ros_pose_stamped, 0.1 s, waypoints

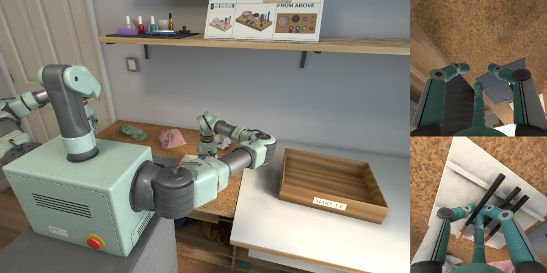R 513 -176 26, 0 0 -100, 0 100 0, 5, tips 0 -15 147, 5 5 145, -7 6 144. L 429 369 171, 1 0 -100, 100 -1 1, 40, tips 0 28 147, 24 -14 146, -24 -14 146. Base. Camera -337 -390 666, 85 22 -47, 26 -97 1
right_pose: {position: {x: 0.5126, y: -0.1761, z: 0.0259}, orientation: {x: -0.001, y: -1.000, z: -0.002, w: 0.000}}
right_gripper: {position: 0.0047}
right_thumb: {thumb_x: 0.0000, thumb_y: -0.0148, thumb_z: 0.1467}
right_index: {index_x: 0.0049, index_y: 0.0052, index_z: 0.1452}
right_middle: {middle_x: -0.0070, middle_y: 0.0057, middle_z: 0.1444}
left_pose: {position: {x: 0.4290, y: 0.3693, z: 0.1711}, orientation: {x: 0.709, y: 0.705, z: 0.001, w: 0.003}}
left_gripper: {position: 0.0395}
left_thumb: {thumb_x: 0.0000, thumb_y: 0.0282, thumb_z: 0.1466}
left_index: {index_x: 0.0242, index_y: -0.0137, index_z: 0.1464}
left_middle: {middle_x: -0.0236, middle_y: -0.0136, middle_z: 0.1464}
base: {forward: 0.0000, left: 0.0000, turn_left: 0.000}

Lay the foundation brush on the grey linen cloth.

right_pose: {position: {x: 0.5126, y: -0.1760, z: 0.0288}, orientation: {x: 0.002, y: -1.000, z: -0.002, w: 0.000}}
right_gripper: {position: 0.0000}
right_thumb: {thumb_x: 0.0000, thumb_y: -0.0031, thumb_z: 0.1410}
right_index: {index_x: -0.0056, index_y: -0.0035, index_z: 0.1376}
right_middle: {middle_x: 0.0023, middle_y: -0.0019, middle_z: 0.1379}
left_pose: {position: {x: 0.4290, y: 0.3696, z: 0.1710}, orientation: {x: 0.709, y: 0.705, z: 0.001, w: 0.003}}
left_thumb: {thumb_x: 0.0000, thumb_y: 0.0283, thumb_z: 0.1471}
left_index: {index_x: 0.0246, index_y: -0.0138, index_z: 0.1465}
left_middle: {middle_x: -0.0238, middle_y: -0.0138, middle_z: 0.1465}
